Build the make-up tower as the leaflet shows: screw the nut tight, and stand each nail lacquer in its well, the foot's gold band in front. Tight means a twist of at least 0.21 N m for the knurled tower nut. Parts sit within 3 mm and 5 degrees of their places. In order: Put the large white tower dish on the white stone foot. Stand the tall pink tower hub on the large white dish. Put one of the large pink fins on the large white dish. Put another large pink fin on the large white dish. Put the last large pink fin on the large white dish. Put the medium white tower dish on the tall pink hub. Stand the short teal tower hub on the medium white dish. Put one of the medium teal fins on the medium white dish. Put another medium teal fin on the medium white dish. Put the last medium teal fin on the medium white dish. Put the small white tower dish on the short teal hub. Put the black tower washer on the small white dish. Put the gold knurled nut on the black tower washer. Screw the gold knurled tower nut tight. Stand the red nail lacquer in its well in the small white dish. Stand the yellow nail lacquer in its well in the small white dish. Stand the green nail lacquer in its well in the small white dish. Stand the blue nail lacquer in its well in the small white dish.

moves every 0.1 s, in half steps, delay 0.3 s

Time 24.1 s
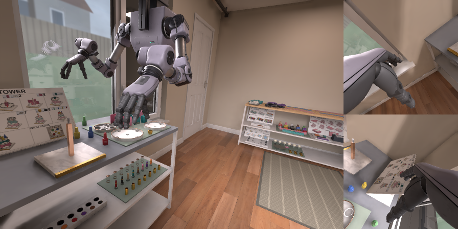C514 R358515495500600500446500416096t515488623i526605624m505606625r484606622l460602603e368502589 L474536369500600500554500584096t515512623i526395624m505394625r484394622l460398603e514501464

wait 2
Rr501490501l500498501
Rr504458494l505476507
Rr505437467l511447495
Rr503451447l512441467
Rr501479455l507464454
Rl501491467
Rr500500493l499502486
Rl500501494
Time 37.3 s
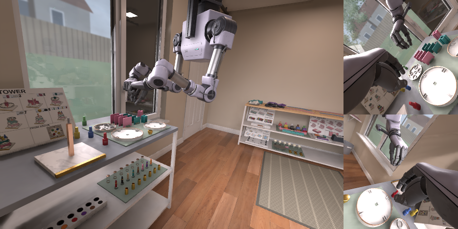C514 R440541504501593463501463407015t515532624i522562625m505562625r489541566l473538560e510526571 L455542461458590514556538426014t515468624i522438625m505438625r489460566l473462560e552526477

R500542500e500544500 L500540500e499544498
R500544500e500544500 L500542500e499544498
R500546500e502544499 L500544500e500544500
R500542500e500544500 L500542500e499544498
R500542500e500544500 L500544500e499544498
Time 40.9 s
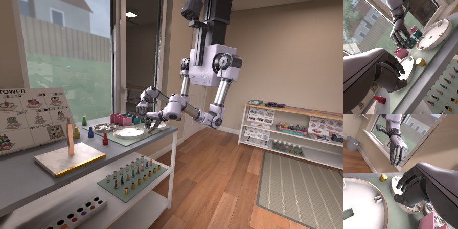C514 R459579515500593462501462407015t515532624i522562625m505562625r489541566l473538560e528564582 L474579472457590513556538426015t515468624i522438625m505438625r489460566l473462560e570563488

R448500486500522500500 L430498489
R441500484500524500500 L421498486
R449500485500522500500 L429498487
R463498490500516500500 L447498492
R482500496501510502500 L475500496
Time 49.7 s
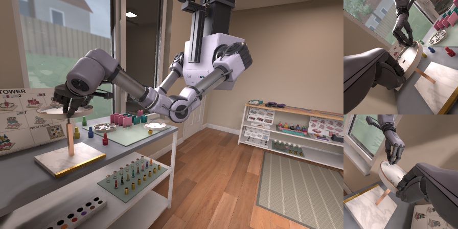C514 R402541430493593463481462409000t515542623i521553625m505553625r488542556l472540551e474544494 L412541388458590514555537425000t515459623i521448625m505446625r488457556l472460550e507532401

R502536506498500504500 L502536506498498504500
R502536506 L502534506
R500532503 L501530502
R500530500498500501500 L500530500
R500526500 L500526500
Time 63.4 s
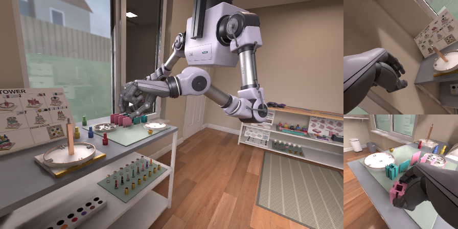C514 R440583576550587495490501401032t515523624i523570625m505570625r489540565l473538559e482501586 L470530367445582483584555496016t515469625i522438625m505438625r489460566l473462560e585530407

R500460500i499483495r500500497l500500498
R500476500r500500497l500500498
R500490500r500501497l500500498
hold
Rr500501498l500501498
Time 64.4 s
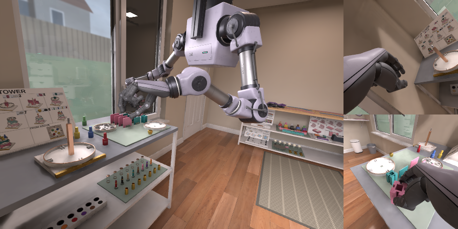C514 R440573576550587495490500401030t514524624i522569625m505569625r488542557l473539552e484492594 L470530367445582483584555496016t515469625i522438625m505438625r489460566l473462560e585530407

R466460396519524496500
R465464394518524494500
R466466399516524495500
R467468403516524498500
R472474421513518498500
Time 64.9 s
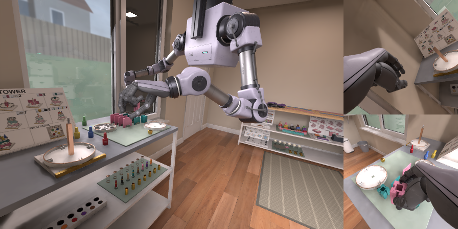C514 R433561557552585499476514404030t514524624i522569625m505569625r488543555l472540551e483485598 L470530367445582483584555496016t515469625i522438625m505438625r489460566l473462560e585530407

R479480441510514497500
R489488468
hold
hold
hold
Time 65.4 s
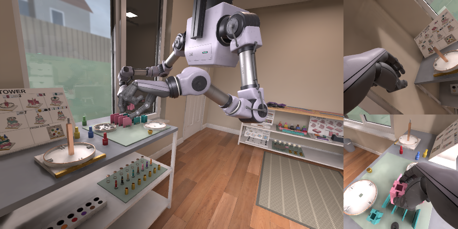C514 R427555539554584501463525411030t514524624i522569625m505569625r488543555l472540551e482494591 L470530367445582483584555496016t515469625i522438625m505438625r489460566l473462560e585530407

B500499501
B500497507
B501492518
B503487531
B504481545
B506477556
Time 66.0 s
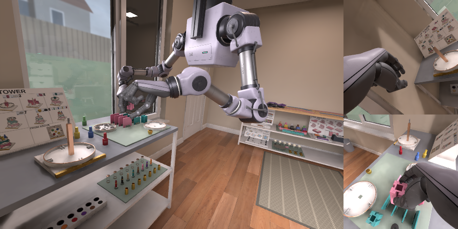C514 R426555538554584501464525410030t514524624i522569625m505569625r488543555l472540551e479494591 L471530367446582482584555497016t515469625i522438625m505438625r489460566l473462560e586530409

B507473566
B508470573
B508467578
B508466580
B509467579
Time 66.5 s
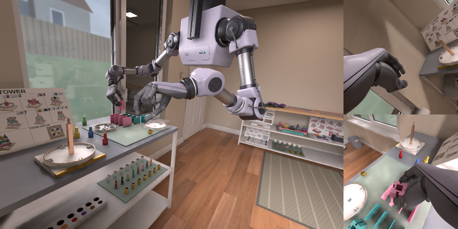C514 R410555522553584511481525405030t514524624i522569625m505569625r488543555l472540551e450494583 L486530362450582473583555513016t515469625i522438625m505438625r489460566l473462560e591530426

B509469577
B508471572
B506473565
B505476557
B505481545
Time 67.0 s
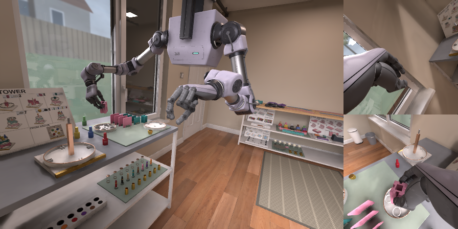C514 R392555493548584526509525404030t514524624i522569625m505569625r488543555l472540551e414494563 L510530361459582460576555535016t515469625i522438625m505438625r489460566l473462560e593530451

B504486533
B502492520
hold
hold
Rt505530490l500501500
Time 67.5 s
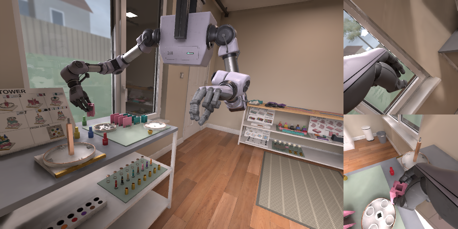C514 R386555474543584533525525406030t514524624i522569625m505569625r488543555l472540551e397494548 L524530363467582453569555547016t515469625i522438625m505438625r489460566l473462560e591530465

hold
hold
hold
R503492480497508500500
R507482455496516501500
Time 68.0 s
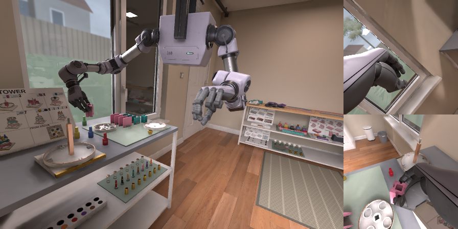C514 R386555473543584533525525406030t515524624i522569625m505569625r488543555l472541551e397494548 L525530363467582453569555548016t515469625i522438625m505438625r489460566l473462560e591530465

R512472432493526500500
R515466415490532503500
R516462409488536501500
R517462408488536501500
R517464408488536501500
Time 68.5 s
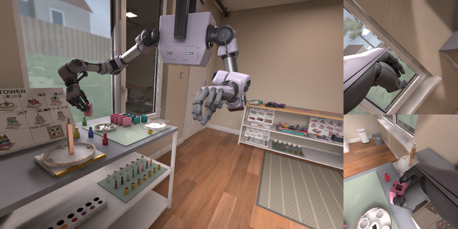C514 R388551463546585524512521403030t516524624i522569625m505569625r488543555l472541551e398497545 L525530363467582453569555548016t515469625i522438625m505438625r489460566l473462560e591530465

R518462405488536501500
R517462408488536501500
R518462405488538501500
R519464407490536503500
R521464406490536503500
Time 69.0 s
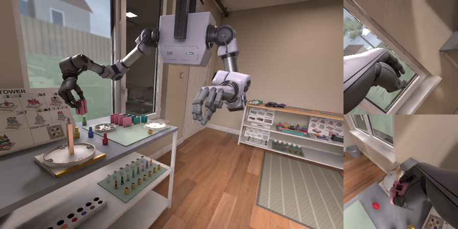C514 R392541438549587501481512403030t516524624i522569625m505569625r488543555l472541551e405509535 L525530363467582453569555548016t515469625i522438625m505438625r489460566l473462560e591530465

R519468407488536501500
R518478415490534503500
R513506446494522502500
R507530475
R500532497
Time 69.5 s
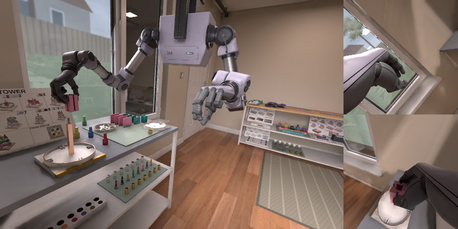C514 R396532413545586477450502413030t516524624i522569625m505569625r488543555l472541551e423523511 L525530363467582453569555548016t515469625i522438625m505438625r489460566l473462560e591530465

hold
Rt503530490
hold
R500502500
R500512500498498501500
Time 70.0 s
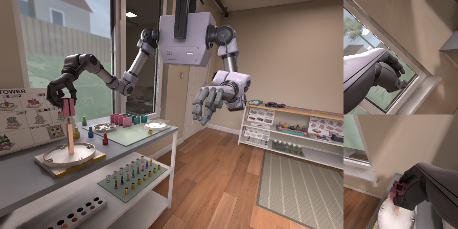C514 R397536408543586472445500417030t516524624i522569625m505569625r488543555l472541551e428526508 L525530363467582453569555548016t515469625i522438625m505438625r489460566l473462560e591530465

R500522503497494502500
R500530503
R498530501
R502526499
R500520500
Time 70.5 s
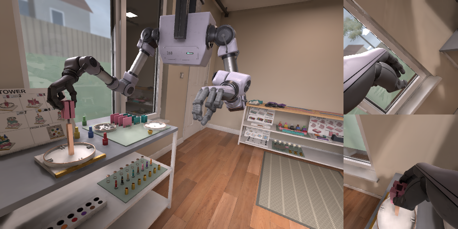C514 R397540408542586472447499415030t515524624i522569625m505569625r488543555l472541551e428526510 L525530363467582453569555548016t515469625i522438625m505438625r489460566l473462560e591530465

R498518501
R498518501
R500528500
R502538499
R500546500t502530490i499485496
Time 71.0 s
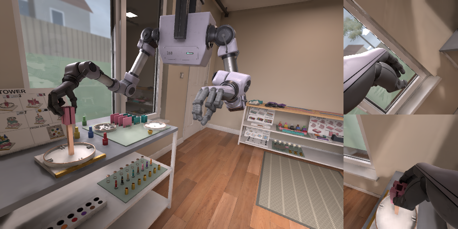C514 R397546408543586472447499415030t515524624i522569625m505569625r488543555l472541551e430527510 L525530363467582453569555548016t515469625i522438625m505438625r489460566l473462560e591530465

R500550500
R500554500
R500556500
R500556500
R500554500
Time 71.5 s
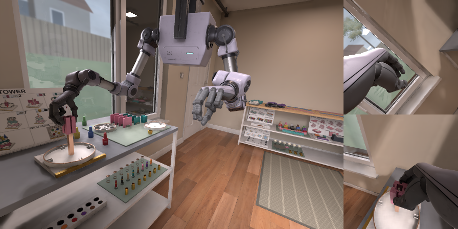C514 R397558408543586472447499415030t515524624i522569625m505569625r488543555l472541551e433528511 L525530363467582453569555548016t515469625i522438625m505438625r489460566l473462560e591530465

R498554501
R498554501
R500550500
R500544500
R500536500
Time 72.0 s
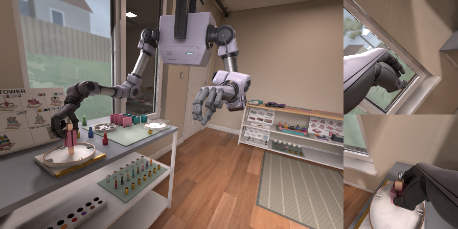C514 R397572408543586472447499415030t514524624i522569625m505569625r488543555l472541551e436529509 L525530363467582453569555548016t515469625i522438625m505438625r489460566l473462560e591530465

R498522501
R498510501
hold
hold
hold
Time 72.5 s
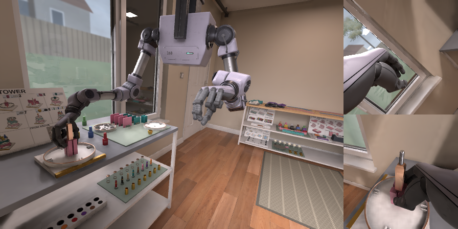C514 R397580408543586472447499415030t514524624i522569625m505569625r488543555l472541551e437529508 L525530363467582453569555548016t515469625i522438625m505438625r489460566l473462560e591530465

Rt502516496i499492498m500493497
Rt500499500i500499500m500499500
Ri500501500m500501500
R500500500
Rt499500500i500501500m500501500
Ri500501500m500501500
Rt500495500i500505500m500505500r500500501
Rt500491500i501508500m500508500r500498505l500498504
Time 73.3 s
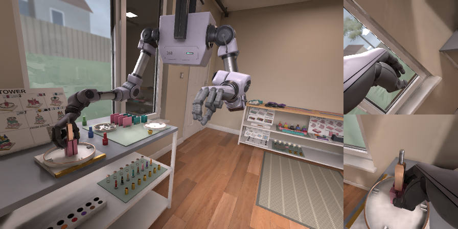C514 R397580408542586472447499415034t514522624i523571625m505571625r488543555l472541551e437529508 L525530363467582453569555548016t515469625i522438625m505438625r489460566l473462560e591530465

Rt501491500i501508500m500508500r500497506l500499504
Rt501495500r500498507l500499504
Rt500499500r500499505l500499504
Rr500500504l500499504
Rl500499503
Rl500499502
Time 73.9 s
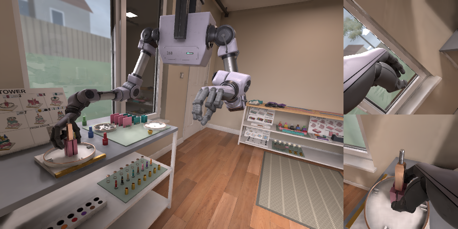C514 R397580408542586472447499415052t515513624i523580625m505580625r489540563l473539555e437529508 L525530363467582453569555548016t515469625i522438625m505438625r489460566l473462560e591530465

hold
hold
R500478500
R498456501
R492440503
R484440512t500502500i500498500m500498500
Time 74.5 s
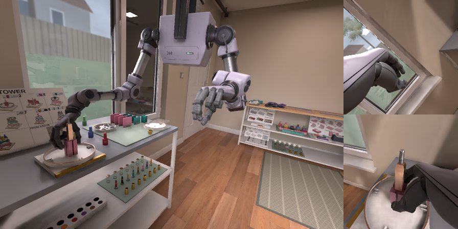C514 R397578408543586472447499415052t515513624i524580625m505581625r489540566l473537560e437529508 L525530363467582453569555548016t515469625i522438625m505438625r489460566l473462560e591530465

R463450534502502499500t501504500
R449466559506506498500t500501500
R480486574514514495500t500503500i500497500m500497500
R528500579521522495500t500507499i500496499m500496499r500500499l500500499
R561508577524526492500t500501500i500499500m500499500r500500501l500501500
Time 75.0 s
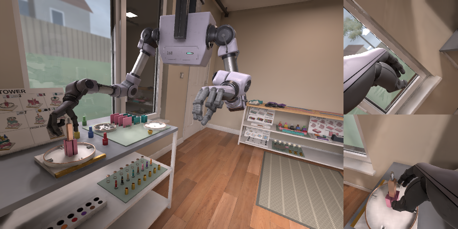C514 R391565415542587472445500416048t515515624i523579625m505579625r489540566l473537560e429527516 L525530363467582453569555548016t515469625i522438625m505438625r489460566l473462560e591530465

R568510577526528491500t500502500i500497500m500497500r500500501l500500501
R566510573525528494500t500503500i500496500m500496500l500500501
R569512574525528494500t500506500i499494500m500494500
R567512572524526492500t500504500m500495500
R565510572526526491500t500503500i500496500m500495500
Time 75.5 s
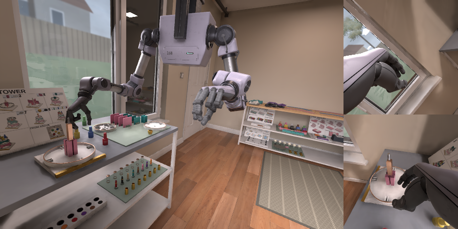C514 R402566435541589481428519433039t515520624i523574625m505574625r489540566l473538560e440530532 L524530363467582453569555548016t515469625i522438625m505438625r489460566l473462560e591530465

R551508557521520495500t500503500i500495500m500495500
R539506541516516495500t500504500m500495500
R522504524t500504500i500496500m500496500
Rt500504500i500497500
Rt500505499m500498499r500500499l500500499
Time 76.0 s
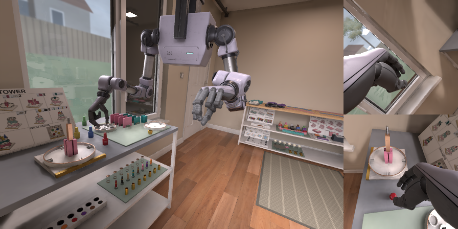C514 R417569451543590488418533454025t515526624i522566625m505566625r489540566l473538560e458532538 L525530363467582453569555548016t515469625i522438625m505438625r489460566l473462560e591530465

Rt501512497i499494499m500494498r500500497l500500497
Rt500501500i500499500m500500501r500500499l500500499
Rt500503500i500498500m500499500
R500496500t499495502i500503501m500503501r500500502l500500502 L500496500
R500484500l500500501e500482497 L500482500e500482500
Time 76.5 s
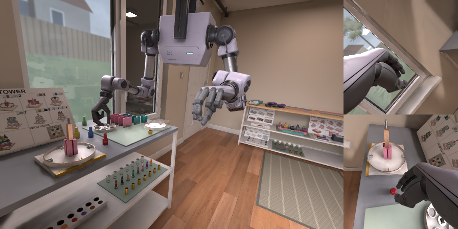C514 R418569452543590489418534455010t516536623i522561625m505560624r489540564l473538558e459532538 L525530363467582453569555548016t515469625i522438625m505438625r489460566l473462560e591530465

R500466500i500502500e500464497 L500464500e500464500
R499450498e500454497 L500450500e500452500
R500448500e499456498 L500448500e500454497
R500450500e499458498 L500450500e500456497
R500458500e502456499 L500458500e500456500
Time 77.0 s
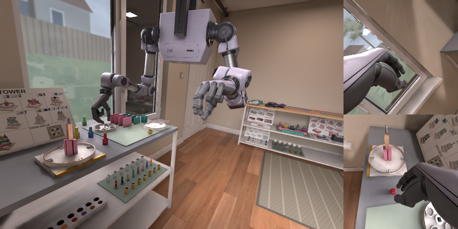C514 R418562452543590489418534455017t515531625i522563625m505563625r489540566l473538559e459526538 L525523363467582453569555548016t515469625i522438625m505438625r489460566l473462560e591524465

R500474500e504462499 L500476500e499464506
L500492500
hold
hold
hold
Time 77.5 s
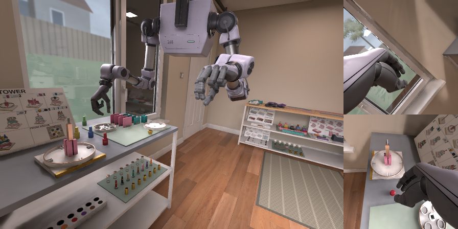C514 R418554452543590489418534455017t515531625i522563625m505563625r489540566l473538559e459517538 L525515363467582453569555548016t515469625i522438625m505438625r489460566l473462560e591515465

hold
R505506524502510503500
R511512549508520507500
R517518574510528510500
R517520584512532513500
R519520590513534515500
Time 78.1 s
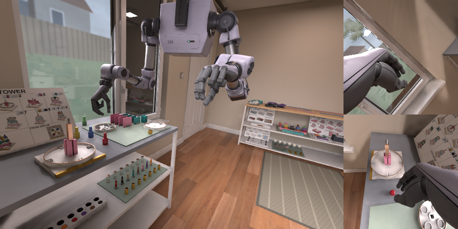C514 R418555455541590488415534459017t515531625i522563625m505563625r489540566l473538559e463516542 L524515363467582453569555548016t515469625i522438625m505438625r489460566l473462560e591515465

R522522591513534515500
R522522591512534513500
R519522590512534513500
R519522590512534516500
R519524590513534515500
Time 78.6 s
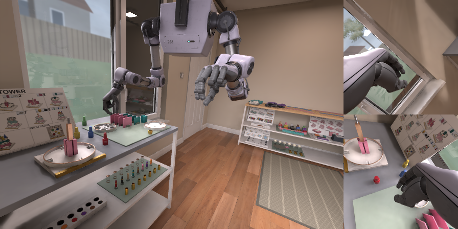C514 R422560477527596488404526489017t515531625i522563625m505563625r489540566l473538559e482510555 L525515363467582453569555548016t515469625i522438625m505438625r489460566l473462560e591515465

R522524591512536513500
R519522590512536513500
R519522590513534515500
R518522586513534515500
R516520573511528512500
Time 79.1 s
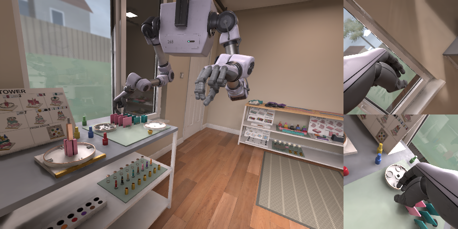C514 R426566501512599492403513521017t515531625i522563625m505563625r489540566l473538559e495500564 L525515363467582453569555548016t515469625i522438625m505438625r489460566l473462560e591515465

R513514555507522510500
R505508531
hold
hold
hold
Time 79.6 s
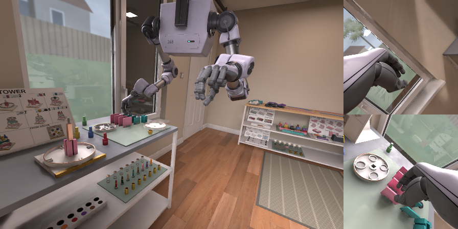C514 R430570519500600499411500545017t515531625i522563625m505563625r489540566l473538559e500494569 L525515363467582453569555548016t515469625i522438625m505438625r489460566l473462560e591515465

hold
hold
R498514497
R496528495
R496534495
R498532497
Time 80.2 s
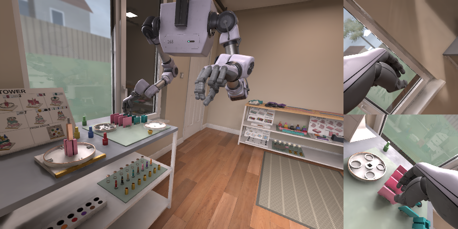C514 R430571520500600500411500545017t515531625i522563625m505563625r489540566l473538559e499494569 L525515363467582453569555548016t515469625i522438625m505438625r489460566l473462560e591515465

R500530500502500499500
R500526500
R500516500
R500506500
hold
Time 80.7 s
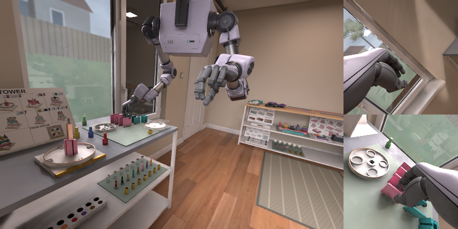C514 R429579519500600500411500545017t515531625i522563625m505563625r489540566l473538559e496497567 L525515363467582453569555548016t515469625i522438625m505438625r489460566l473462560e591515465

Rt500503500i500499500m500499500
Rt500506500i500495500m500495500
Rt500506500
Rt500506500i500495500m500495500
Rt500506500i500495500m500495500
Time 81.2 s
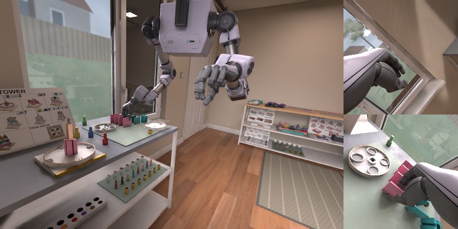C514 R429580519501600500411500545013t515533625i522562625m505562625r489540566l473538559e496498567 L525515363467582453569555548016t515469625i522438625m505438625r489460566l473462560e591515465

Rt500506500i500495500m500495500
Rt500503500m500495500
Rt501507498i500496499m500498499
R500498500t503519492i499491496m500493496r500500497l500500498
R500484500t504530486i499486494m500488493
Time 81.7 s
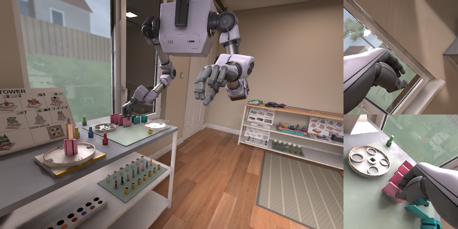C514 R429580519500600500411500545001t514539626i521556626m505555626r489540566l473538559e496498567 L525515363467582453569555548016t515469625i522438625m505438625r489460566l473462560e591515465

R500466500t504532484i499484493m500486492r500500497l500500497
R500458500i499483493m500485492r500500497
R500460500r500500497l500500498
R500476500r500500497l500500498
hold
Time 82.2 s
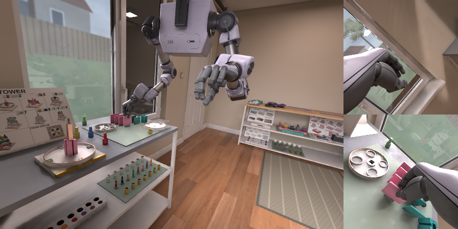C514 R429575519501600500411500545000t514542624i521555626m505554625r489540562l473538556e497496568 L525515363467582453569555548016t515469625i522438625m505438625r489460566l473462560e591515465

Rr500501497l500501498
hold
Rr500501498l500501498
B497498509
Rt505530485r500501499l500501498 B493493524
B488487541
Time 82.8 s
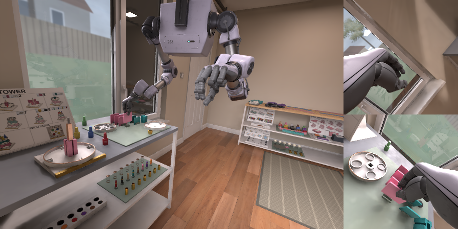C514 R429572519501600500411500545000t514542624i521555626m505554625r488541558l473539553e498495569 L525515363467582453569555548016t515469625i522438625m505438625r489460566l473462560e591515465

B484483555
B482480566
B481478570
B480478571
B481480566
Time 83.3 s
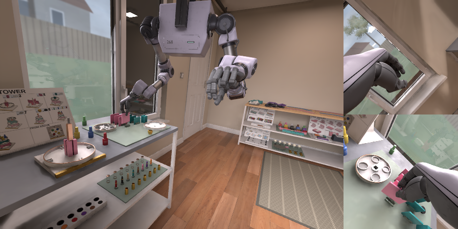C514 R425572515500600501406500533000t514542624i521555626m505554625r488542557l472540551e485495573 L540515372473582450562555556016t515469625i522438625m505438625r489460566l473462560e593515484

B484483557
B488486544
B493491527
hold
hold
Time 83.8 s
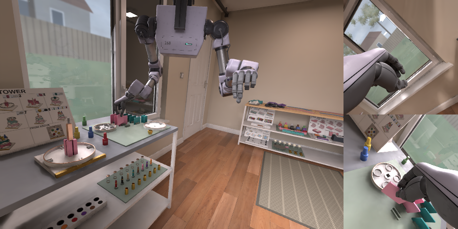C514 R419572505500600501401500511000t514542624i521555626m505554625r488542557l472540551e465495576 L564515393485582445547555569016t515469625i522438625m505438625r489460566l473462560e590515513

hold
hold
hold
hold
R496496478500504500500
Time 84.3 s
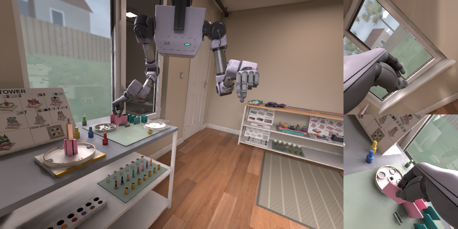C514 R419572504500600501400500508000t514542624i521555626m505554625r488542557l472540551e464495576 L566515395487582444545555570016t515469625i522438625m505438625r489460566l473462560e589515515

R493492453500506500500
R488486422498510501500
R486484409500512503500
R483482396501514502500
R484482393500516500500
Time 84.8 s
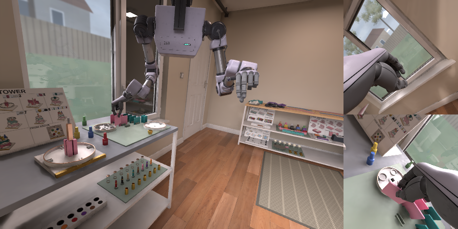C514 R418571498500600500401500510000t514542624i521555626m505554625r488542557l472540551e462501569 L566515396487582444545555570016t515469625i522438625m505438625r489460566l473462560e589515515

R484482393498516501500
R483482396500514503500
R483482396501514502500
R482482394501514502500
R481482393500514503500
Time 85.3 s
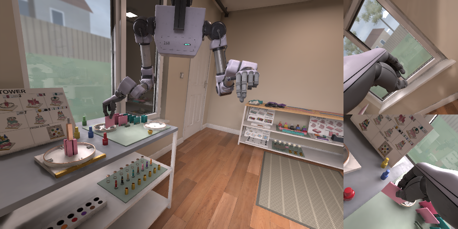C514 R413566471499600500403499524000t514542624i521555626m505554625r488542557l472540551e457516542 L566515396488582444545555570016t515469625i522438625m505438625r489460566l473462560e589515515

R485482397498514501500
R483482396498516501500
R481480393498516501500
R483482396500514503500
R486484406500512503500
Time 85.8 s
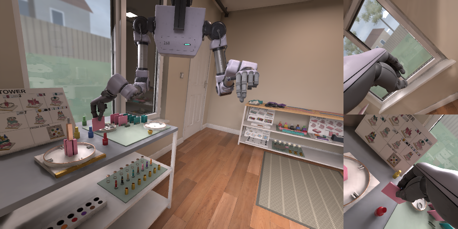C514 R409562445498600500407498536000t514542624i521555626m505554625r488542557l472540551e452519512 L566515396488582444545555570016t515469625i522438625m505438625r489460566l473462560e589515515

R489488427500510500500
R491490447500508500500
R496494471
hold
R500500500t506530485i499483492r500501499l500501500
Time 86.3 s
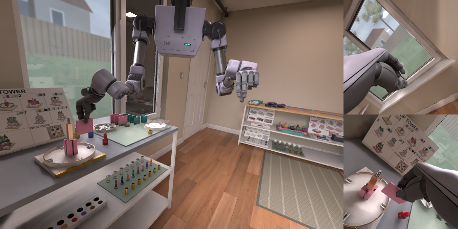C514 R405558421496600501411497546000t514542624i521555626m505554625r488542557l472540551e448514487 L566515396488582444545555570016t515469625i522438625m505438625r489460566l473462560e589515515

hold
hold
R502508499
R504514499500502500500
R504516499
